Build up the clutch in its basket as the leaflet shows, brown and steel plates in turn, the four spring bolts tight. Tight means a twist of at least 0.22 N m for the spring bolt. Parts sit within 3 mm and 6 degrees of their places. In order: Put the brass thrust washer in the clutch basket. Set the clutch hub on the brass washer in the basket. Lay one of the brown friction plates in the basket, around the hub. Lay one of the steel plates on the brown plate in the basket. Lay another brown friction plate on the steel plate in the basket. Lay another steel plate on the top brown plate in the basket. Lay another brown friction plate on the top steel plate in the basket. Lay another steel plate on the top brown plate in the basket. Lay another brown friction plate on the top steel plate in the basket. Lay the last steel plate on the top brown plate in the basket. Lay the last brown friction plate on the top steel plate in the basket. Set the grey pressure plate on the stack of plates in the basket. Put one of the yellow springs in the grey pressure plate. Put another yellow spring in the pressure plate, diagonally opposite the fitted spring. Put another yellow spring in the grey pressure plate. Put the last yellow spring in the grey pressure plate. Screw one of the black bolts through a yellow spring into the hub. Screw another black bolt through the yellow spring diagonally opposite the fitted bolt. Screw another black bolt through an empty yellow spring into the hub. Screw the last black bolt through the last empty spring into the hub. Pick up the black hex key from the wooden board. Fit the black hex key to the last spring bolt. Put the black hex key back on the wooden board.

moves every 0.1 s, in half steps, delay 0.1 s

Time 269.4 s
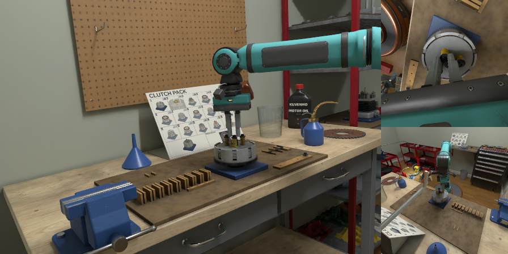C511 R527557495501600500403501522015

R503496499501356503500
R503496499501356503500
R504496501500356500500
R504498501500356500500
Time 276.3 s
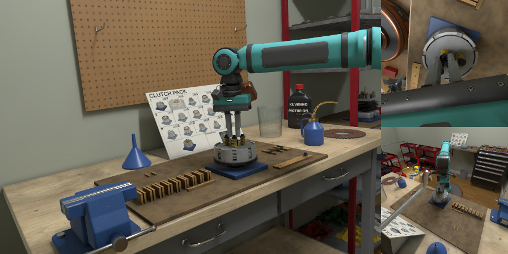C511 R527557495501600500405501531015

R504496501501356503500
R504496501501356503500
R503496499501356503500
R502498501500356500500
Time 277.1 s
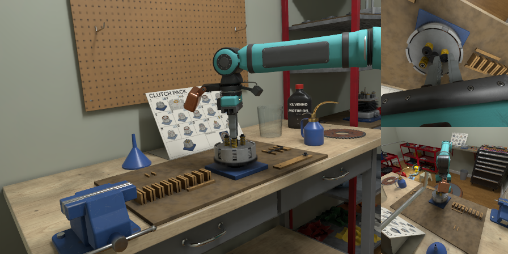C511 R527557495500600501478501402015

R503496499499354502500
R503496499500354500500
R503496499500356500500
R503498499498356499500
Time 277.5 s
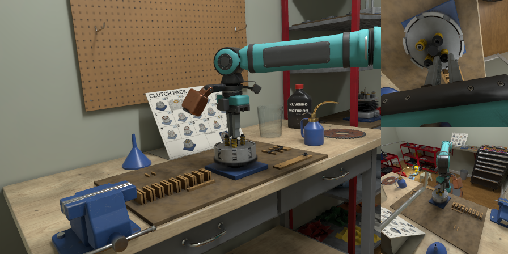C511 R527557495499600501566501425015

R503498499498356499500
R502498501498356499500
R503498499500376500500
R503498499500420500500
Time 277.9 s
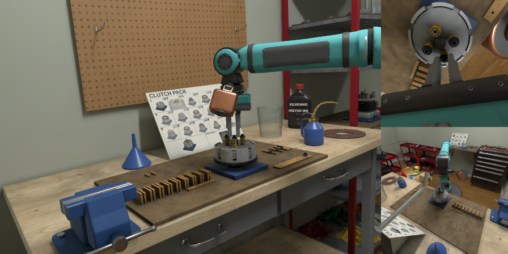C511 R527557495500600500600500497015

hold
hold
hold
hold
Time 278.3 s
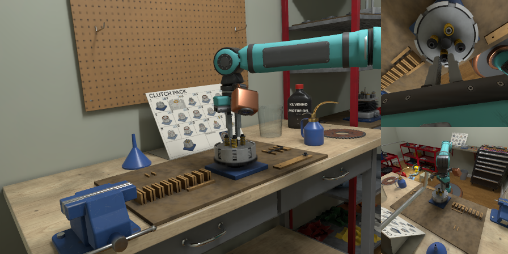C511 R527557495500600500598500522015

R503496499500500500485
hold
hold
hold
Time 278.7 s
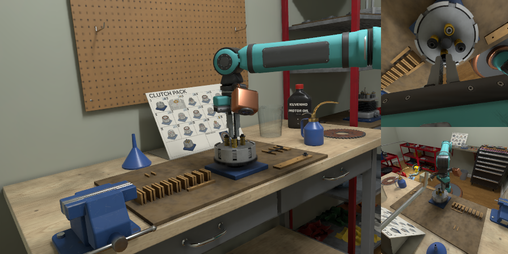C511 R527557495500600500597500522008

R503498499500504500500
R503498499500542500500
R503498499500586500500
R503498499500622500500
R503498499500638500500
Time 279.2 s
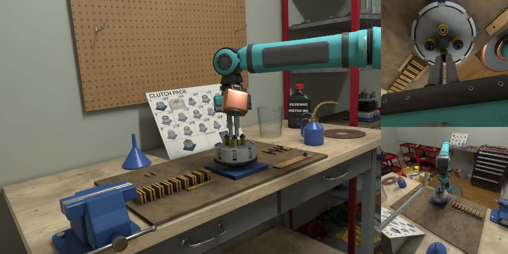C511 R527557495500600500600500494008

R503498499502642501500
R503498499502644501500
R503498499502644501500
R503498499502644501500
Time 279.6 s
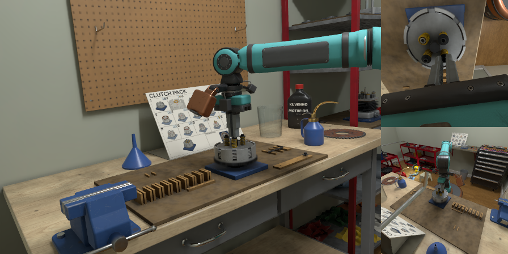C511 R527557495500600500564500423008

R503498499502644501500
R504498501502644501500
R504498501502644501500
R502498501500646500500
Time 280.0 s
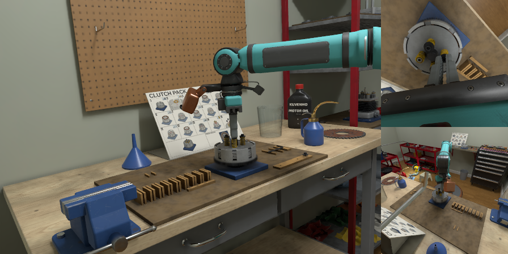C511 R527557495500600500487500401008

R502498501500646500500
R503498499501644498500
R503498499501644498500
R503498499501644498500
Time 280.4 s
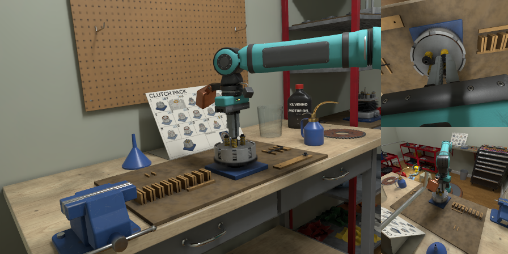C511 R527557495500600500412500452008

R504498501501644498500
R504498501501644498500
R504498501501646498500
R504498501501646498500
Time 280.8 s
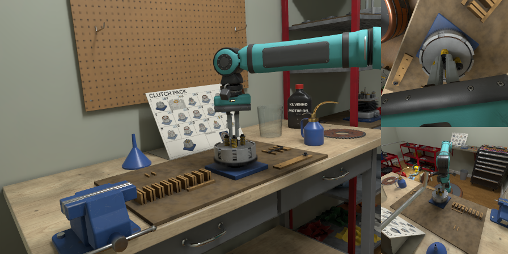C511 R527557495500600500403500522008

R503498499500644500500
R503498499500644500500
R503498499498644499500
R503498499498644499500
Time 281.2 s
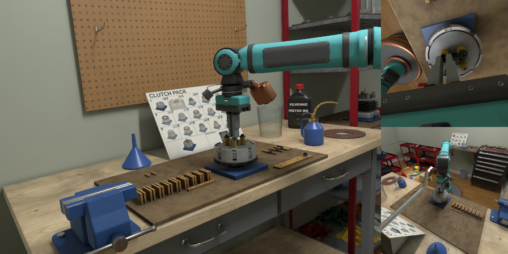C511 R527557495500600500460500592008

R504498501498644499500
R504498501500612500500
R504498501500568500500
hold
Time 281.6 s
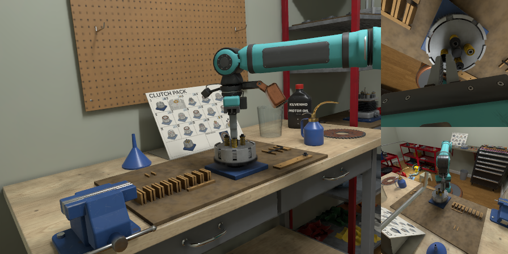C511 R527557495500600500526500597008

hold
hold
hold
R503498499500498500510
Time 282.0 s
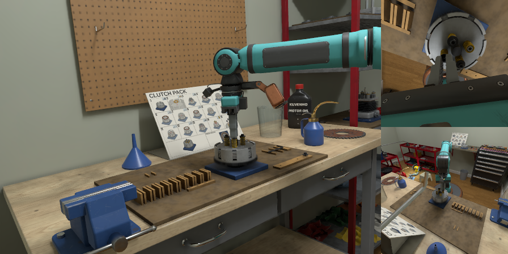C511 R527557495500600500530500595008

R503498499500498500507
hold
hold
R503498499500486500500
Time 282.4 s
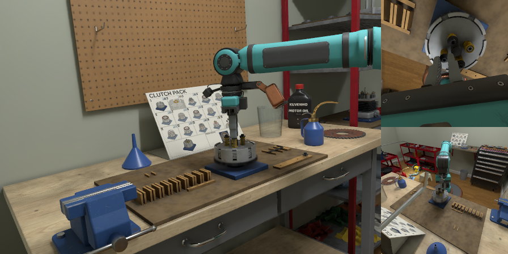C511 R527557495500600500530500596015

R503496499500446500500
R503496499500402500500
R503496499500372500500
R503498499500360500500
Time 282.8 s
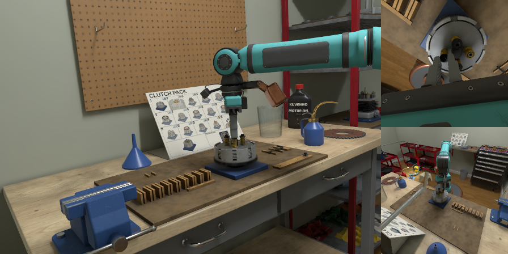C511 R527557495500600500496500600015

R503498499500356500500
R503498499500356500500
R503498499500356500500
R503496499502356501500
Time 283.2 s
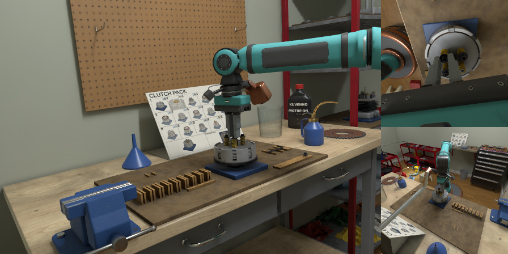C511 R527557495501600500418501557015

R503496499502354501500
R504496501501354503500
R504498501499356502500
R503498502500356500500
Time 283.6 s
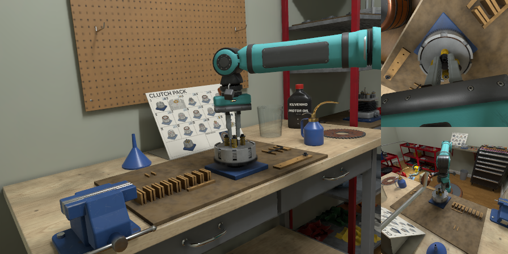C511 R527557495500600500401500487015

R503498499500356500500
R501498498500356500500
R503496499499356502500
R503496499499356502500
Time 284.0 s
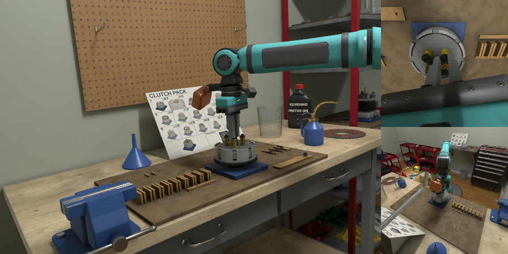C511 R527557495501600501442501418015

R503496499499356502500
R503498499499356502500
R502498501499354502500
R502498501500354500500
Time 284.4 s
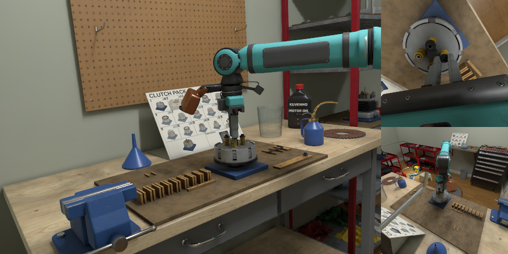C511 R527557495500600500531500405015

R503498499500356500500
R503498499500356500500
R503498499498356499500
R503498499498356499500
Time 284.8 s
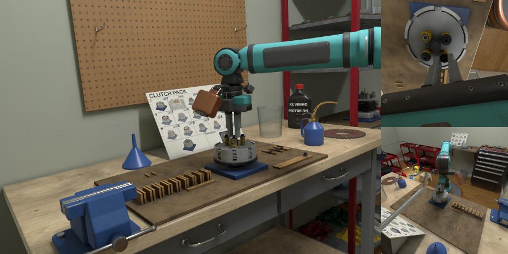C511 R527557495499600501587501450015

R503498499498364499500
R503496499500402500500
R503496499500446500500
hold
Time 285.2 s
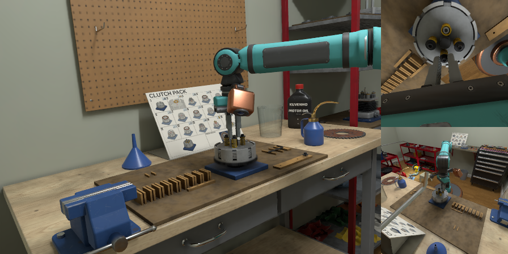C511 R527557495500600500598500517015

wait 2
R503498499500500500500
hold
R503498499500500500485
hold
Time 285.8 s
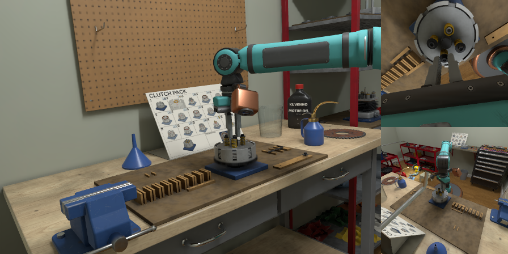C511 R527557495500600500598500522009

hold
hold
R503496499500524500500
R503496499500568500500
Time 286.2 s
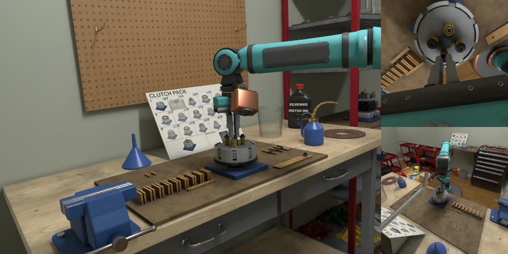C511 R527557495500600500598500522008

R503496499500610500500
R503496499500632500500
R503496499502640501500
R504496501502644501500
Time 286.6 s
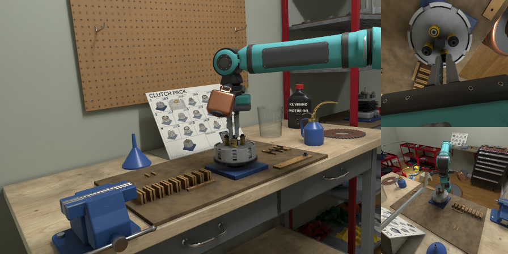C511 R527557495500600500593500463008

R504496501502644501500
R504496501502644501500
R503496499502644501500
R503496499502644501500
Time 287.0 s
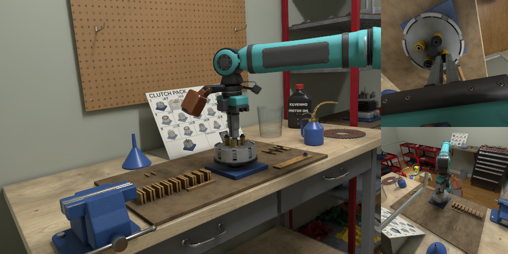C511 R527557495500600500526500403008

R503496499500644500500
R504496501500644500500
R504496501500644500500
R503496499503644499500
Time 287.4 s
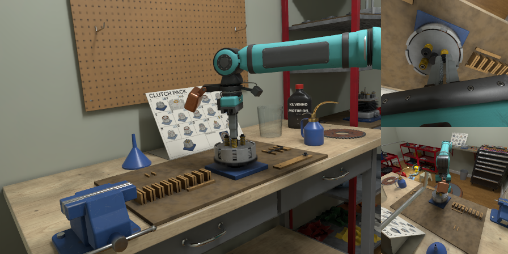C511 R527557495500600500446499416008

R503496499501644498500
R503496499501644498500
R504496501500644500500
R504496501501644498500
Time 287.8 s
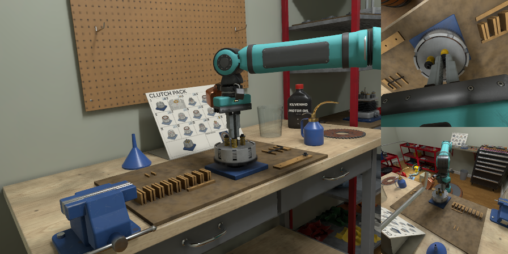C511 R527558495500600500402500482008

R503496499501644498500
R503496499501644498500
R503496499501644498500
R503496499500644500500
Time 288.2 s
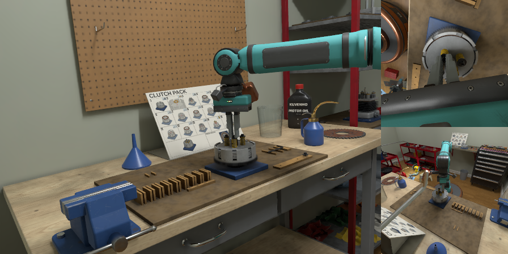C511 R527558495500600500420500561008

R503496499498620499500
R503496499498576499500
hold
R503496499500512500500
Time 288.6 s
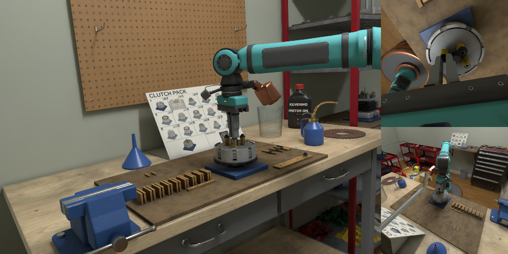C511 R527558495500600500460500592009

hold
hold
R504496501500500500510
R504496501500500500508
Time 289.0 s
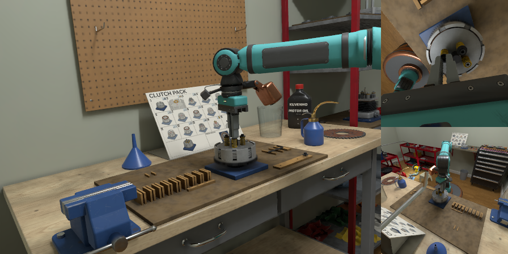C511 R527558495500600500463500593010

hold
hold
R503494499
R506478502500498500500
R516464506500490500504
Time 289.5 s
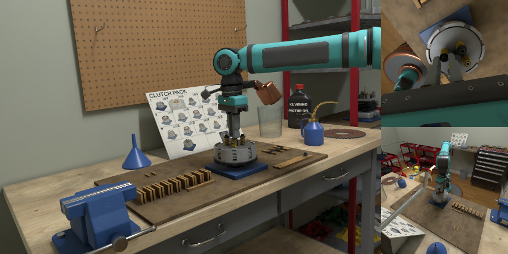C511 R527557495501600500463500593017

R548466518500462500500
R585480530499432502500
R615500540499410502500
R629514545500402500500
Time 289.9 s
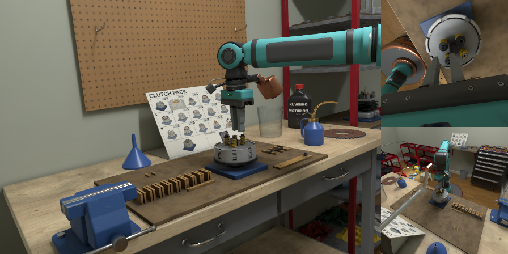C511 R535553499500600500442501581021

R626534545500400500500
R623546546502400501500
R622554545502402501500
R621558542502404501500
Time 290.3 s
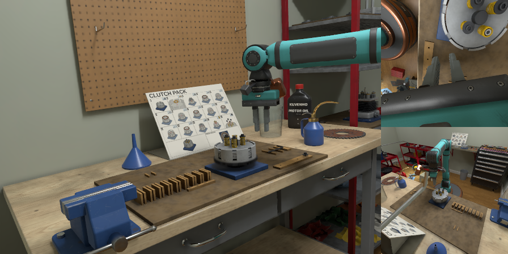C511 R556559506500600499407500537021

R621560542503404499500
R618560543503406499500
R617558541501406498500
R612556538500410500500
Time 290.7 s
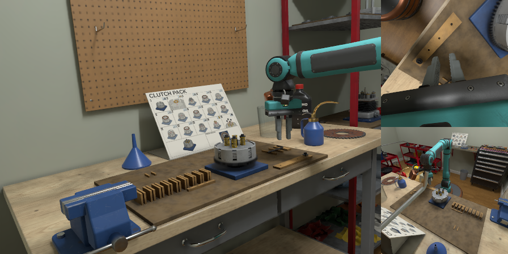C511 R576569513500600500401500483021

R593546533500426500500
R571534523502444501500
R543518514503466499500
hold
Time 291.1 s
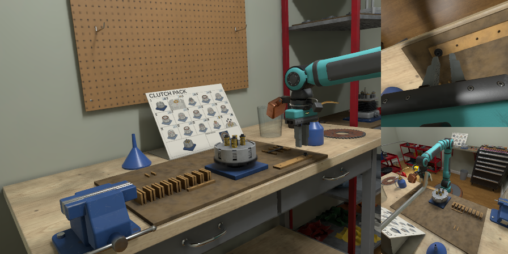C511 R590576518500600500417500445021

hold
hold
hold
hold
hold
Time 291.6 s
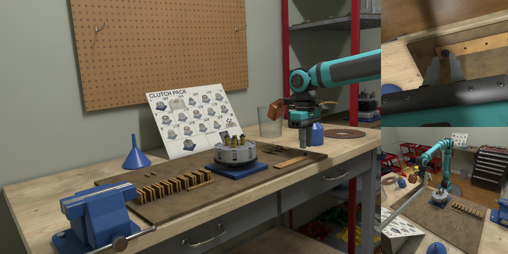C511 R592577519500600500419500441021

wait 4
R499500497
hold
hold
hold
R499510497
R499520497499500502500
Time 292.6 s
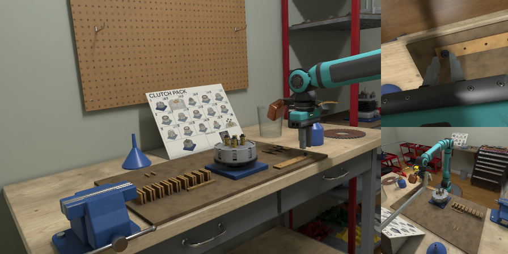C511 R592577519500600500419500441021

R499526497
R499524497
R501516498
R501510498
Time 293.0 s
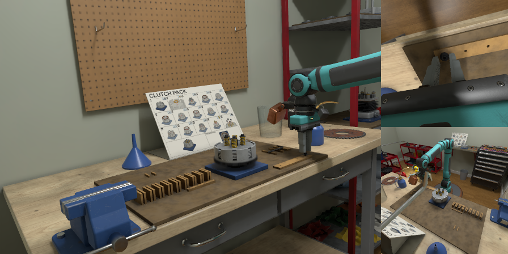C511 R591581518500600500419500441021

hold
hold
hold
R501500498500500500480
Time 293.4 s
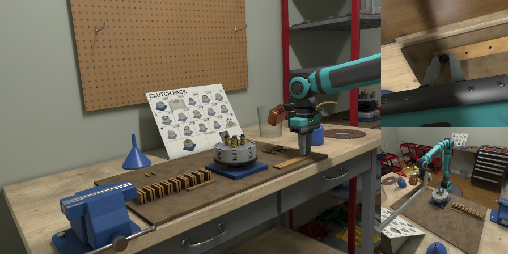C511 R591583518500600500419500441021

hold
hold
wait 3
R501484498
R497468498500496500500
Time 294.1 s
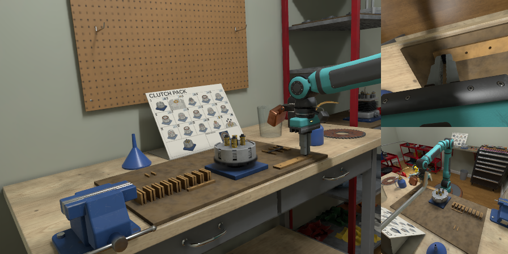C511 R591583518500600500419500441009

R479452496500476500500
R453444491500450500500
R421440486500416500500
R396440479500388500500
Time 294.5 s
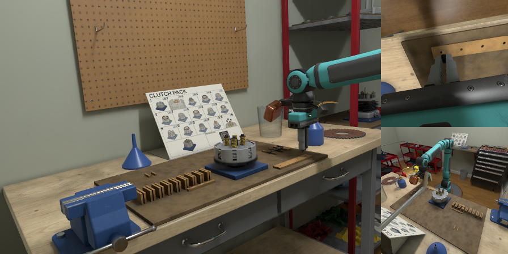C511 R587576518500600500430500428009

R381438476500370500500
R375438475499362502500
R372438475497360501500
R371438474497360501500
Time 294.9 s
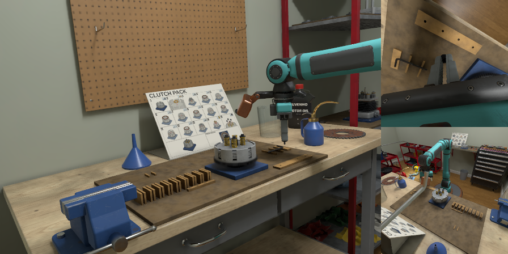C511 R570567515501600501486501401009

R370436476499360502500
R371438474499360502500
R372442475499362502500
R378452477498368499500
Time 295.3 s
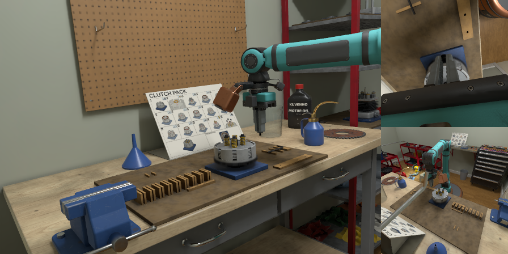C511 R549557512500600500562500421009

R402474481498394499500
R432496486500424500500
R464506493499458502500
R485504497499480502500
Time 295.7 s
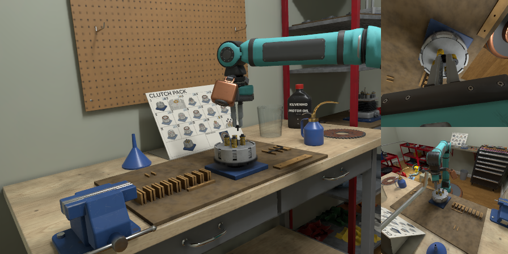C511 R531552509501600500597499474009

hold
R501498498
hold
hold
hold
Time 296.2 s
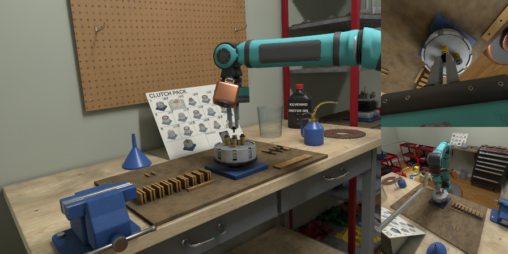C511 R529553508500600500599500483009

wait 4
R504498501
hold
hold
R503496499
hold
hold
R503500499
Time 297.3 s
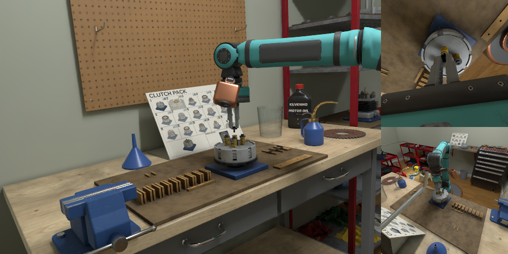C511 R529552508500600500599500483009

R503504499502500501500
R503508499
R503510499
R503510499
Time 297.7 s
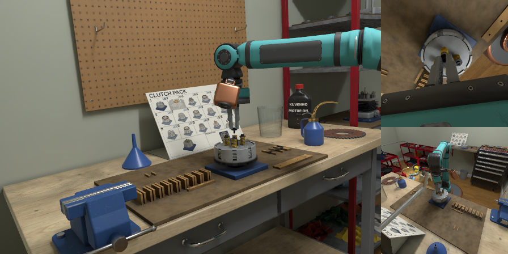C511 R529554508500600500599500483009

R503510499
R503510499
R503512499
R503510499
